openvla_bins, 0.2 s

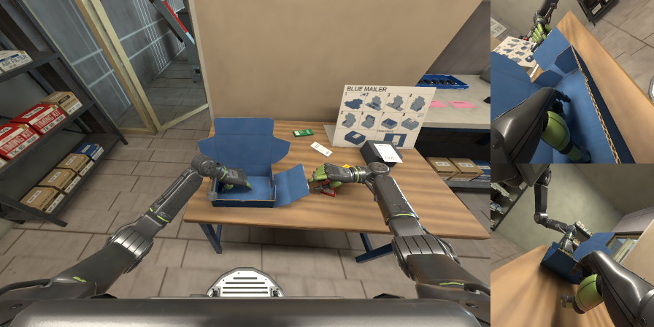R 270 87 652, -67 45 59, -74 -47 -48, 28, tips 15 17 124, 15 76 125, 6 44 74, -10 40 66, -21 39 60. L -31 114 701, -1 55 84, -99 12 -8, 72, tips 15 13 122, 15 -103 124, 6 -44 74, -10 -40 66, -21 -39 60. Base. Head 0 50. Camera 623, 0 -64 -77

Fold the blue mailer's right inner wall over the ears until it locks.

98 123 124 128 128 128 74 128 128 128 128 128 128 128 128 128 128 128 128 128 128 128 128 128 128 128 128 128 151 129 128 128 128 128 128 128 128 128 128 128 128 128 128 128 128 128 128 128 128
